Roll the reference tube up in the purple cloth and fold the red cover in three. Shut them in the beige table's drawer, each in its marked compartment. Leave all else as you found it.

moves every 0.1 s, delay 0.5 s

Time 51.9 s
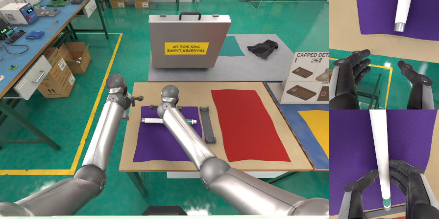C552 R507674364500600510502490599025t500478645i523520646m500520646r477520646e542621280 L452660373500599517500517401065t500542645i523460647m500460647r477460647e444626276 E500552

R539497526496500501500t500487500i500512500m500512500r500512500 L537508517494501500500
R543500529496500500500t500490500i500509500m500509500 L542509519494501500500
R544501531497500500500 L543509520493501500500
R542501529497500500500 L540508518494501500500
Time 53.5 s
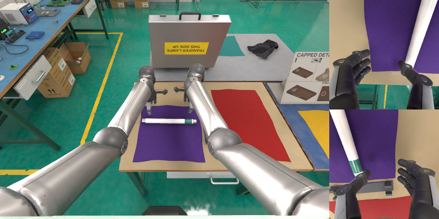C552 R537667385500600501502499600064t500458645i523540647m500540647r477540647e547607298 L481667387500600501498501400065t500542645i523460647m500460647r477460647e461605298 E500552

R501510498 L501509499
R501519498500501500500 L501518499
R501518498 L501517499500501500500
R500512499 L500512499
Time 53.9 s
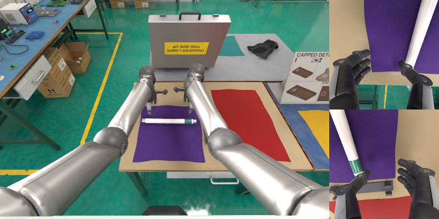C552 R537667385500600501502499600064t500458645i523540647m500540647r477540647e547607298 L481668387500600501497501400065t500542645i523460647m500460647r477460647e461605298 E500552

R500509498 L500509498500500500500
R500507498 L499509497
R500505499 L499509496i500498501
hold
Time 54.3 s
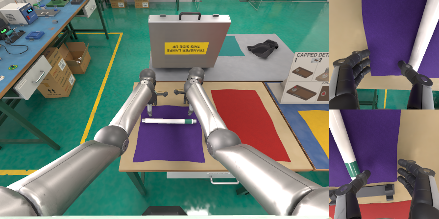C552 R537673385500600500503500600064t500458645i523540647m500540647r477540647e547607297 L482673387500600500497500400065t500542645i523460647m500460647r477460647e462604298 E500552

Li500497501
Lm500499500
Rt500502500i500498500m500498500r500498500 Lt500498500i500501501m500501500r500501500
R500500500500501500500t500505500i500495500m500495500r500495500 L499506496t500495500i500505501m500505500r500505500
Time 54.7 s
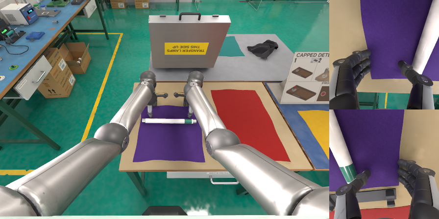C551 R537677386500600501503499600064t500458645i523540647m500540647r477540647e546607298 L482675389501600501497501400065t500542645i523461646m500460646r477460646e462602301 E500552

R500501500499501500500 L499504496499501501500
Ri500495500m500495500r500495500 Lm500505500r500505500
Rt500505500i500495500m500495500r500495500 L500504496t500495500i500505500m500505500r500505500
Rt500505500i500495500m500495500r500495500 Lm500505500r500505500
Rt500505500i500495500m500495500r500495500 Lt500495500m500505500r500505500
